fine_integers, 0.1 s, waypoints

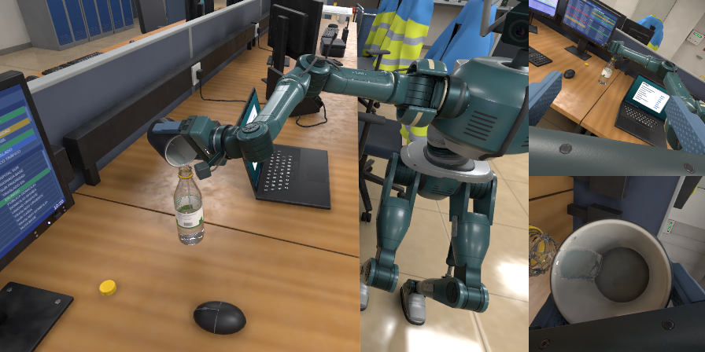R 429 -768 255, -17 -95 -27, 40 -32 86, 77. L 321 97 457, 26 -96 -7, -93 -27 24, 110. Camera 970 -455 608, -80 -15 -58, -23 97 7
42916,-76836,25543,18515,2716,-4498,7714,32126,9673,45688,15362,-9131,11910,11000

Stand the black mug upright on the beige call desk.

43039,-76623,25663,18190,2776,-4708,6732,32101,9710,45699,15357,-9126,11912,11000
